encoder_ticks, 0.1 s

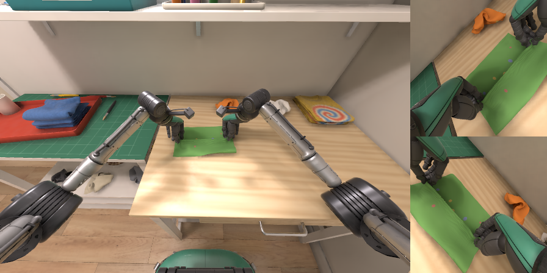R joints 52 26 -39 94 41 -87 21, 561 -98 28, -23 0 -97, 92 34 -22, 0, tips 14 46 123, 22 55 126, 3 53 125, -13 53 122, -29 55 110. L joints 51 28 -40 99 38 -90 29, 549 112 26, -24 0 -97, -95 21 23, 0, tips 14 -45 122, 23 -53 126, 3 -50 125, -13 -54 122, -29 -55 111. Torso joints 192. Base. Head 0 36. Camera 169 0 458, 68 0 -73, 0 -100 0
2645,2339,1610,3123,2518,1054,2284,0,14,46,123,22,55,126,3,53,125,-13,53,122,-29,55,110,2630,2370,1598,3173,2485,1028,2383,0,14,-45,122,23,-53,126,3,-50,125,-13,-54,122,-29,-55,111,192,0,0,2048,2049,2457

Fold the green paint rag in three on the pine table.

2645,2339,1610,3123,2518,1054,2284,33,15,20,124,21,75,125,4,70,125,-13,71,122,-28,75,110,2630,2370,1598,3173,2486,1028,2383,38,15,-18,124,22,-75,125,4,-73,125,-13,-72,123,-28,-75,109,192,0,0,2048,2049,2457
